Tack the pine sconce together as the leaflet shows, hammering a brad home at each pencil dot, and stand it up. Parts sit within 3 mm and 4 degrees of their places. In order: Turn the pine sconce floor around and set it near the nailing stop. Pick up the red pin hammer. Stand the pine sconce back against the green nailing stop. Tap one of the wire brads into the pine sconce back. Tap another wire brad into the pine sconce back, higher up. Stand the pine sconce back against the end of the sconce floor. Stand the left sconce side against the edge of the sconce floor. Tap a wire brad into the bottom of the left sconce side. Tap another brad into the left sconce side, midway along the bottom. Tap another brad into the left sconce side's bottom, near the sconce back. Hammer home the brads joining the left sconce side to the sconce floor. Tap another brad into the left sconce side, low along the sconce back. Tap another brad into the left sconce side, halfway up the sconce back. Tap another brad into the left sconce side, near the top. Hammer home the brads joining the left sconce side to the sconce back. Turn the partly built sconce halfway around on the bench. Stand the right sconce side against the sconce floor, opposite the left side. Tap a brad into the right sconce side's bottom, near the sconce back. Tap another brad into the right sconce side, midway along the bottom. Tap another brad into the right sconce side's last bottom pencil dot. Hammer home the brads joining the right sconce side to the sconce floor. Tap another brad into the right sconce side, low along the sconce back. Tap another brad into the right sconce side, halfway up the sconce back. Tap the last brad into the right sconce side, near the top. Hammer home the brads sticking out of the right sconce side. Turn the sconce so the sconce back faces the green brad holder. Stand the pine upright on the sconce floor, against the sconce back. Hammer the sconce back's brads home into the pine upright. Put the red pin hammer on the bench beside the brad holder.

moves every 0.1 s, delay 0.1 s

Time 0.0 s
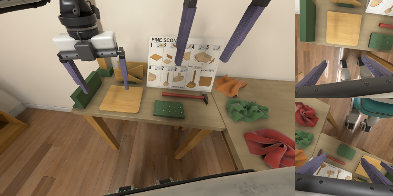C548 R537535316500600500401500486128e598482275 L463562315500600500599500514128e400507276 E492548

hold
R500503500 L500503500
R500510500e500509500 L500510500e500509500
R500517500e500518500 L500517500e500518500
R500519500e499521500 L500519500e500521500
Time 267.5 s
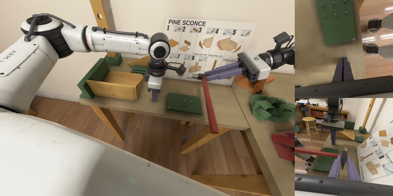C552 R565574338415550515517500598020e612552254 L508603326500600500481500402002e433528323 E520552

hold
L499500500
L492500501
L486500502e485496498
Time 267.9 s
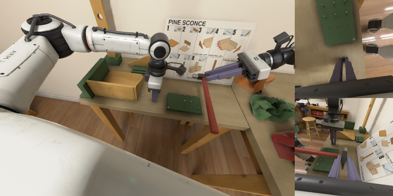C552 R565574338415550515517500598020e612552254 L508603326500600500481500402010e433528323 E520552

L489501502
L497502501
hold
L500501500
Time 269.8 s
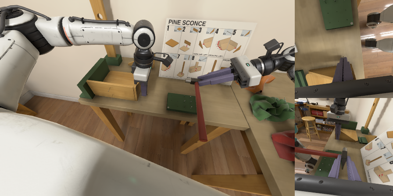C552 R554578331415551516518500598020e615556248 L494595330498600501481501402001e422525321 E520552

R455513472
R456514473
R458516479
R462520488
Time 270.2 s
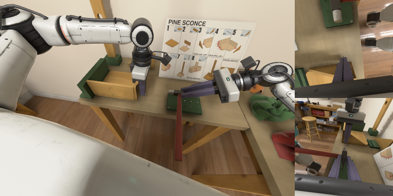C552 R534584319415550516518500598020e617563240 L493595330497600501481500402001e421524321 E520552

R465523497
R470523502
R482514502
hold
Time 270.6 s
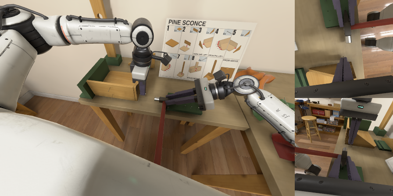C552 R520593318415550515517500599020e613569242 L493595330497600501481500402001e421524321 E520552

hold
hold
hold
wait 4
R491499503 L495503492
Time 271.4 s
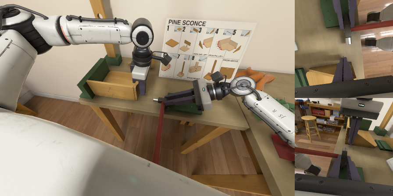C552 R520594318415550515517500598020e612569243 L493595330497600501481500402001e421524321 E520552

R481499506 L491505484
R478499506 L491504487
R481500506499499501500 L494502494
R488505504500499502500 L495501498
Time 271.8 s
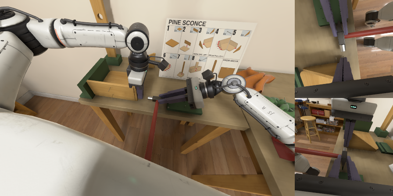C552 R512594321415550515517500599020e609570247 L490596325497600501481501402001e418525320 E520552

R493508501500500503500 L495500500
R497506500
R499501500499500502500 L497500501
hold
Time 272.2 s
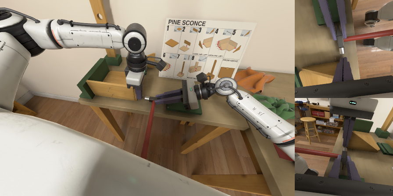C552 R509596322413548515517500599020e606572248 L489597325498600501481500402001e416525319 E520552

hold
R496500500
R492500501
R489499501499500501500
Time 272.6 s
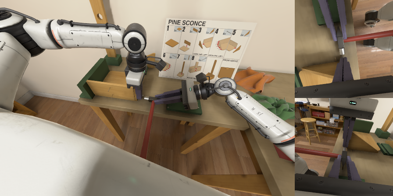C552 R508596322413547514516500599020e606573248 L489597325498600501481500402001e415525319 E520552

R488498501500500502500
R486498500500500502500
R482497501500500503500
R482497500
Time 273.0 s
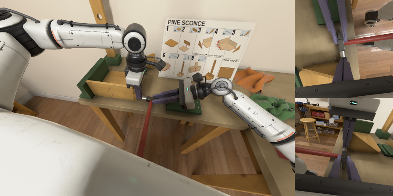C552 R505596322413547515517500599020e604573249 L488597325497600501481500402001e415525319 E520552

R484497500
R488497500499500502500
R492497499
R492498499
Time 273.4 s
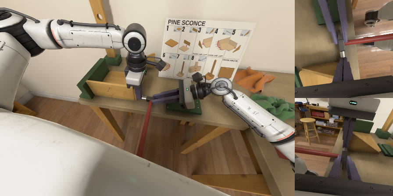C552 R506596322413547515517500599020e604573249 L489597325497600501481500402001e415525319 E520552

R492498499500499502500
hold
hold
L499500500500500500500
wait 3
L499500500500500500533
hold
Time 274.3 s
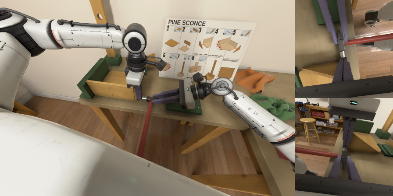C552 R506596322413547515517500599020e605573249 L489597325497600501481500402001e415525319 E520552

hold
hold
hold
hold
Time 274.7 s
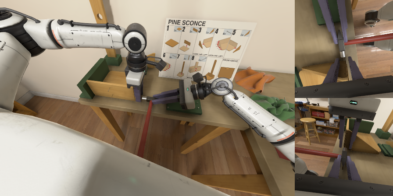C552 R506596322413547515517500599020e605573249 L489597325497600501481500402034e415525319 E520552

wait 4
L498500500
hold
hold
R493497499
R494498499 L499500500
L503501499
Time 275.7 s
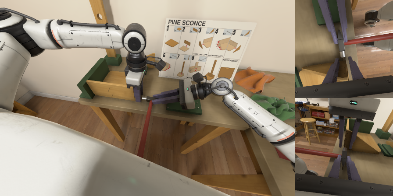C552 R506596322413547515517500599020e605573249 L489597325498600501481500402034e415525319 E520552

L509502498
L513501498
L513501497
L512502497
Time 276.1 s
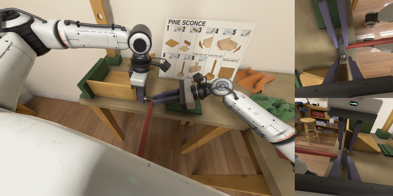C552 R506596322413547515517500599020e605573249 L493597324497600501481500402034e419526320 E520552

L509503498
L505502499500500500500
hold
hold
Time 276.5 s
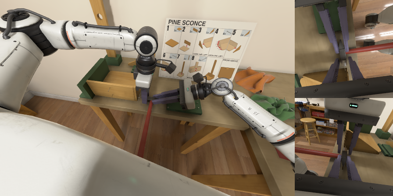C552 R506596322413547515517500599020e605573249 L497598324497600501481500402034e423526321 E520552

L499500500500500500466
hold
hold
hold
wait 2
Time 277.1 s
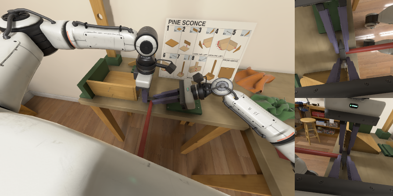C552 R506596322413547515517500599020e605573249 L497598324497600501481500402021e423526322 E520552

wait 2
R493498499 L499500500
R491498500
R489498500 L498501501
R488498500
R487497499500500503500 L498500500
hold
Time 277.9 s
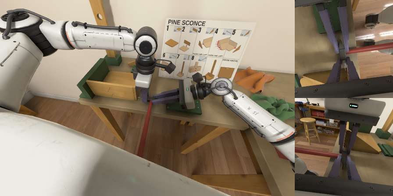C552 R506596322413547515517500599020e604573249 L496598324497600501481500402020e423526322 E520552

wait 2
R486497500
R484497500
R481497500 L497500500
R478496500500500504500 L496500500
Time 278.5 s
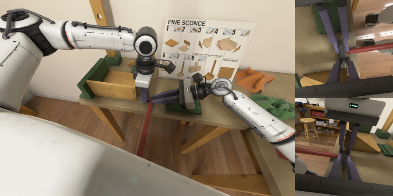C552 R506596322413547515517500599020e604573249 L496598324497600501481500402020e422526322 E520552

R478496499
hold
hold
R478496500500499504500 L497500500
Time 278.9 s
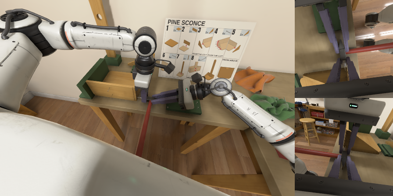C552 R505596322413547515517500598020e604573249 L495598324496600501481500402020e422526321 E520552

hold
L498500500
R476496499
R475496499 L497500500
R473496500500499505500
hold
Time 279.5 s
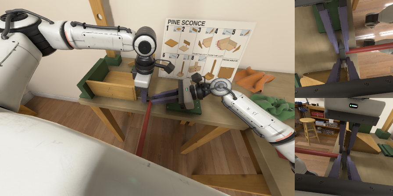C552 R505596322413547515517500598020e604573250 L495598324497600501481500402020e421526321 E520552

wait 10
L497500500
hold
R474496499
hold
hold
hold
hold
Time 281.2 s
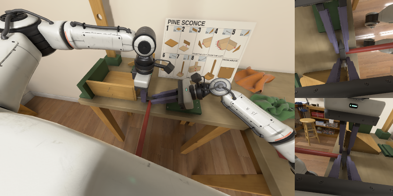C552 R504597322413547515517500599020e603573250 L495598324496600501481500402020e421526321 E520552

hold
hold
R474496499
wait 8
R474496499
hold
hold
hold
hold
hold
hold
hold
R480496499500499504500
R487497499500499502500 L498500500
R494497498
R499498498499499501500 L497501500500500500515
